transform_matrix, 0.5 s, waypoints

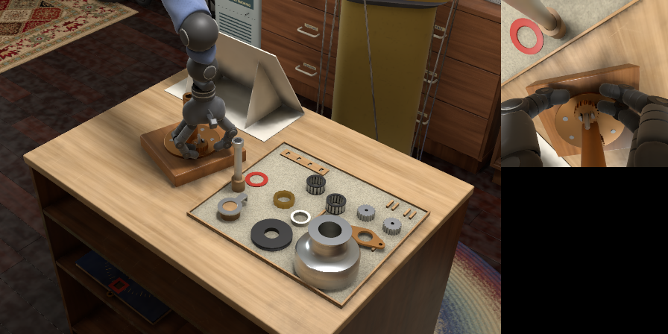R 693 -432 64, -1 -1 -100, 50 -87 1, 44, tips 0 -34 158, 15 33 160, -15 32 160. Base. Camera 2101 -9 1175, -77 -16 -62, -21 98 0
matrix: 0.868 0.497 -0.010 0.693 0.497 -0.868 -0.012 -0.432 -0.014 0.006 -1.000 0.064; gripper: 0.044; thumb: 0.000 -0.034 0.158; index: 0.015 0.033 0.160; middle: -0.015 0.032 0.160
base: 0.000 0.000 0.000

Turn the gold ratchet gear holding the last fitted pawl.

matrix: 0.868 0.497 -0.006 0.686 0.497 -0.868 -0.011 -0.430 -0.011 0.007 -1.000 0.056; gripper: 0.045; thumb: 0.000 -0.034 0.159; index: 0.015 0.032 0.160
